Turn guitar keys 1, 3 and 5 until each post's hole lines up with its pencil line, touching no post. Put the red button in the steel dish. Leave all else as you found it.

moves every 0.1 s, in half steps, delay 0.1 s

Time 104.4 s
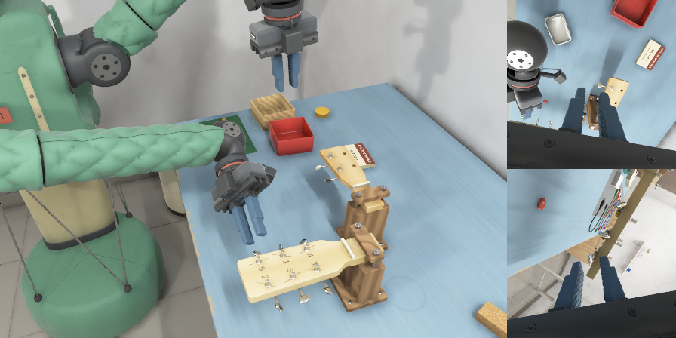C540 R496639369528531409568426496023e370587364 L512596426508600503592492538018e491534548

L512508384501506493500
L510516385501506493500e509496364
L509522384501504493500e520516367
R497496500 L510528385501504493500e529536372
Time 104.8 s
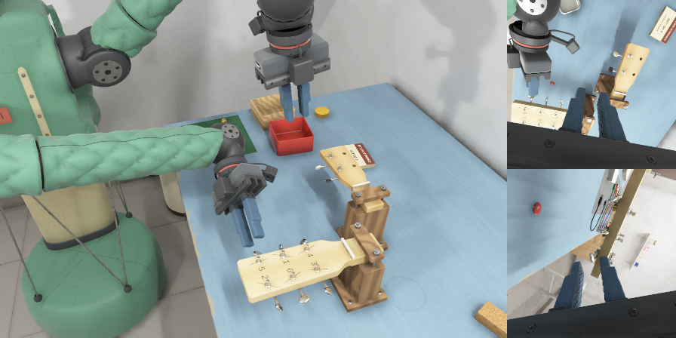C540 R495639368528531409558419491023e370589364 L515598400512599504593488535018e491527522

L511532388501504493500e539556375
L510536392499504494500e537566381
L510542395501504496500e531570381
R496496502 L509546397501504496500e514558380
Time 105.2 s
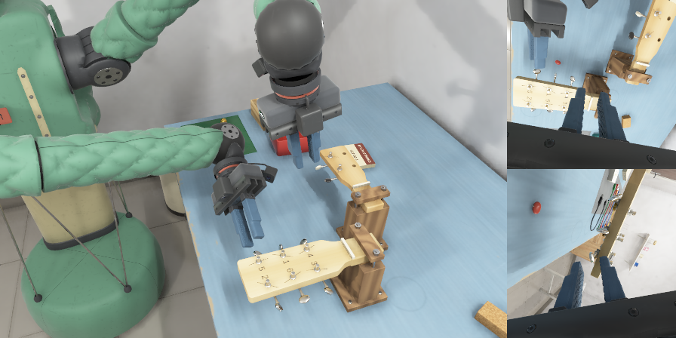C540 R495639368528531409559420491023e370588364 L518605376515599505593484533018e497535500

L508548407499504494500e501542388
L507544418
L505542430498502496500
L505544437501502496500e498548413
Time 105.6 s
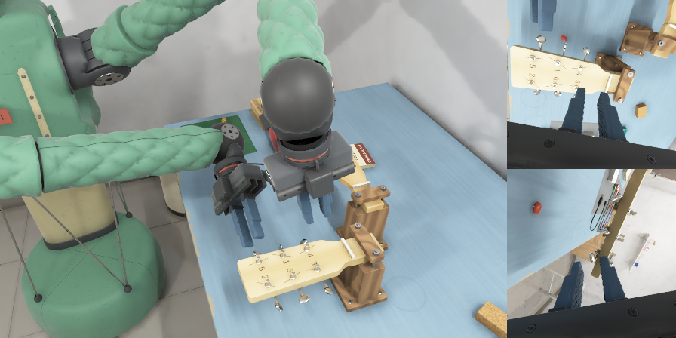C540 R495639368528531409559420491023e370588364 L520615357518598506593481530018e497543480

L506540448e510560431
L505540458e509556441
L506534474
L503528484498502499500
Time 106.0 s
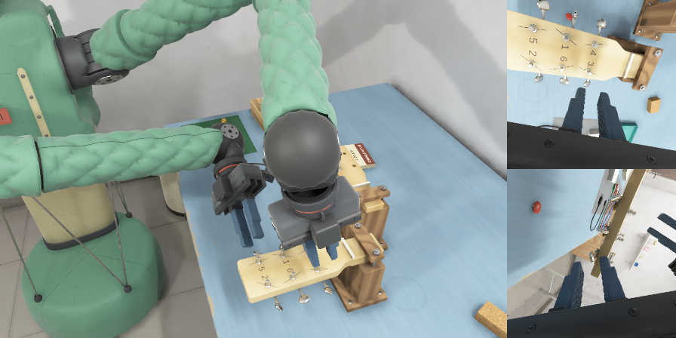C540 R495639368528531409559420491023e370588364 L522624345519598507593480530018e498550467

L501514493
hold
hold
hold
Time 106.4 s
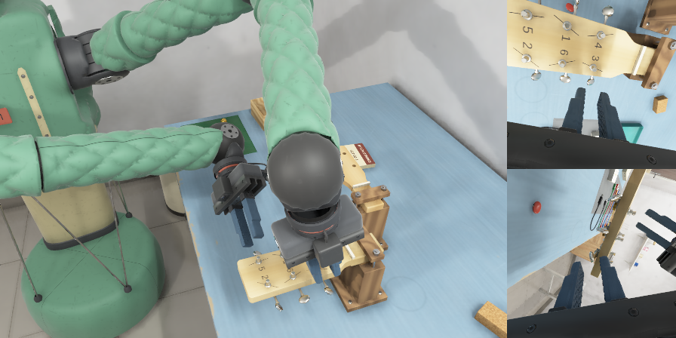C540 R495639368528531409559420491023e370588364 L523629343520598506594479529018e498553465

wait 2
L496492502
L495492503
hold
L496496502
hold
